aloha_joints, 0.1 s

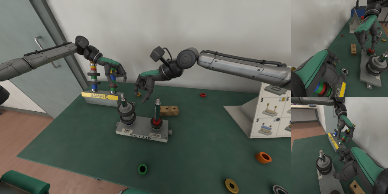R joints 102 28 -88 100 103 -47 30, 445 122 176, -37 34 -86, 66 75 0, 26, tips 16 18 124, 15 73 125, 7 44 64, -10 43 57, -22 41 51. L joints 108 59 -98 73 139 -77 -33, 538 260 170, -39 -32 -87, -63 77 0, 29, tips 15 -16 125, 15 -77 125, 7 -43 74, -10 -40 66, -22 -39 60. Torso joints 210. Base. Head 13 33. Camera 159 21 445, 71 19 -67, 23 -97 -4
[1.883, 1.036, -1.710, 1.272, 2.426, -1.338, -0.568, 0.30, 0.015, -0.016, 0.125, 0.015, -0.077, 0.125, 0.007, -0.043, 0.074, -0.010, -0.040, 0.066, -0.022, -0.039, 0.060, 1.782, 0.493, -1.533, 1.749, 1.790, -0.825, 0.532, 0.27, 0.016, 0.018, 0.124, 0.015, 0.073, 0.125, 0.007, 0.044, 0.064, -0.010, 0.043, 0.057, -0.022, 0.041, 0.051, 0.210, 0.000, 0.000, 0.000, 0.231, 0.578]

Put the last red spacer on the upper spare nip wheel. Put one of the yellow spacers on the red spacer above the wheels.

[1.885, 1.037, -1.710, 1.273, 2.426, -1.339, -0.567, 0.30, 0.015, -0.016, 0.125, 0.015, -0.076, 0.125, 0.007, -0.044, 0.073, -0.010, -0.040, 0.066, -0.021, -0.039, 0.059, 1.820, 0.637, -1.537, 1.806, 1.788, -0.834, 0.583, 0.41, 0.015, 0.009, 0.124, 0.015, 0.084, 0.125, 0.006, 0.044, 0.070, -0.010, 0.041, 0.064, -0.022, 0.040, 0.055, 0.210, 0.000, 0.000, 0.000, 0.231, 0.578]
